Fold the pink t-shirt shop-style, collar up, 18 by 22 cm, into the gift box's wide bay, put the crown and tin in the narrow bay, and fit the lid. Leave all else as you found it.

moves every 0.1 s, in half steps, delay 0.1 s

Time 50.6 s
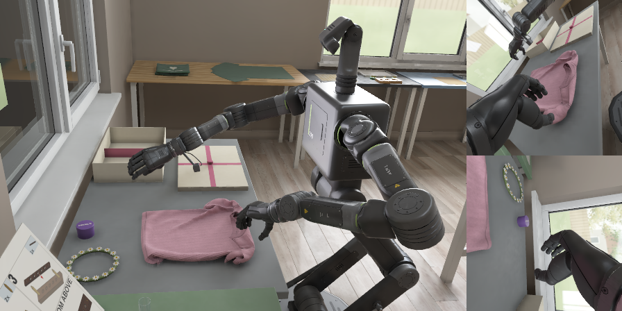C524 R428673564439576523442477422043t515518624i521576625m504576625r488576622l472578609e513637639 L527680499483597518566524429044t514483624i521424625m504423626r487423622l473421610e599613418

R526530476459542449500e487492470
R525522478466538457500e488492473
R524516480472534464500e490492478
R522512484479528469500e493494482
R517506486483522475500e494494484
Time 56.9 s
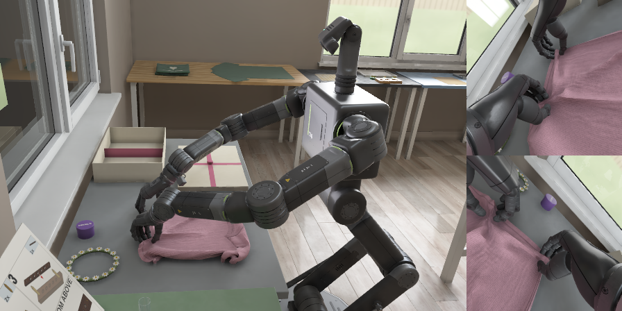C524 R438705554496600499405496469016t516535622i521564623m504568624r488566622l473568609e512644624 L445705516498600502574503433014t516463621i521435624m504433624r487434622l472431610e531637466

Rt499494502i500501501m500499501l500497500 Lt499506502m500501501r500503500l500503500
Ri500501501r500498500 Lt500505502
Rt499494502i500502501m500500501r500501500l500501500 Lt500505502i500499501m500500501r500499500l500499500
Rt499492502i500504501m500502501r500505500l500505500 Lt500507502i500497501m500498501r500495500l500495500
Rt499491501i500505500m500503500r500507500l500507500 Lt499508501i500496500m500497500r500493500l500493500
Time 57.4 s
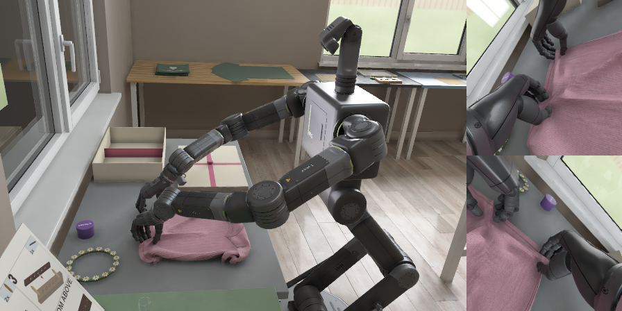C524 R438704554496600498405496469019t515532623i521565625m504567625r488563622l473565609e512644625 L445704516498600502574503433019t516468623i521435625m504433625r487436622l472434610e531637466

Rt500491501i500504500l500506500 Lt499508501i500496500m500497500
Rt500491501i500503500m500502500 Lt500508501i500496500m500497500
Rt500496501i500499500m500499500r500499500l500499500 Lt500505501i500500501m500500501r500501500l500501500
Rt500501500m500499500r500495500l500495500 Lt500499500i500501500m500501500r500505500l500505500
Rt501507499i500496499m500498499 Lt500494499i500504499m500502499
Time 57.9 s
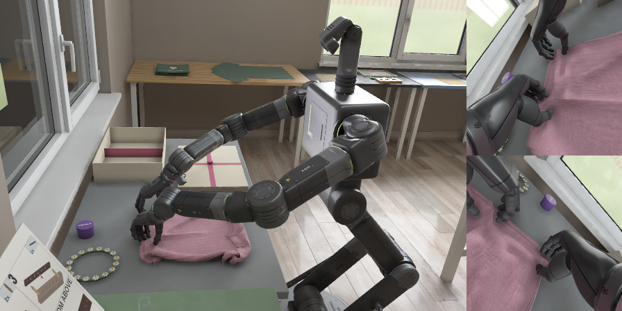C524 R438704554496600499405496469026t515528623i521568625m504569625r488568622l472570609e511644625 L445704516498600502574503433027t515473624i521431626m504431626r487432622l472430610e531637466

Rt501510498i500495499m500498499 Lt501492499i500504499m500503499r500504500
Rt501512497i500495499m500497499 Lt501491498
Rt501513496i500494498m500496499l500499500 Lt501488497i500505499m500503499l500501500
Ri500495499r500499500l500498500 L503502499i500506499m500503500r500502500l500502500
Rt500504499m500498500r500498500 Lt500495499i500504499
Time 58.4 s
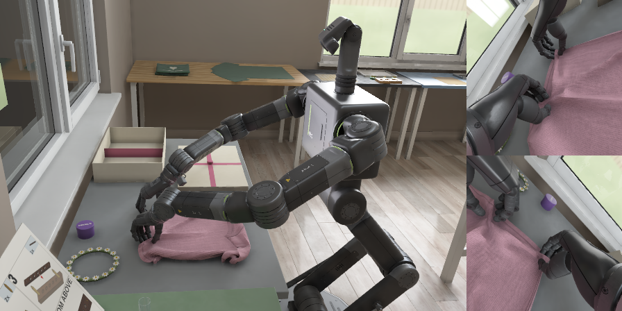C524 R439705554496600499405496469007t516542620i521562623m504565623r488565622l472567609e512644625 L445705516498600502574503433012t516461621i521436624m504434624r487436622l472433610e531637466

Rt500502500i500497500m500498501l500498500 Lt500496499i500505499m500503500r500502500l501503500
Rr500498500l500498500 Lr500502500
Rt501507498i500494499m500496500r500498500l500498500 Lt501494498i499505499m500503499r500502500l500502500
Rr500497500l500498500 Lm500503500r500502500l500502500
Rt501510496i500492498m500495499l500498500 Lt501491496i499507498m500504499r500502500
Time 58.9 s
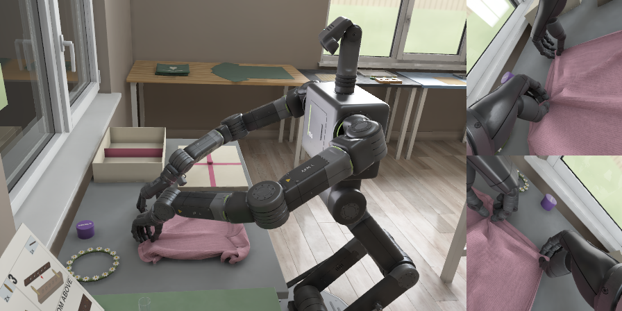C524 R439705554496600498405496469001t517545620i521560624m504562624r488562622l472563609e512644625 L445705516498600502574503433002t516456620i521440624m504438624r487439622l472437610e531637466

Rr500497500l500498500 Lt501491497i500507498m500504499
Rt501513494i499490496m500495498l500498500 Lt502487494i500510497m500505498l500501500
Rl500498500 Lt502485493i500511496m500505498r500501500l500502500
Rt501515493i499488496m500495498r500499500 Lt502485493m500506498r500502500
Li499512496
Rm501494498 L503500499t502485493
Rt502515493r500499500l500499500 Lt502484493m500506498r500501500l500501500
Ri500487495 Li500513496m501507498
Rt502516493m500494498r500499500l500498500 Lt502484492r500501500l500501500
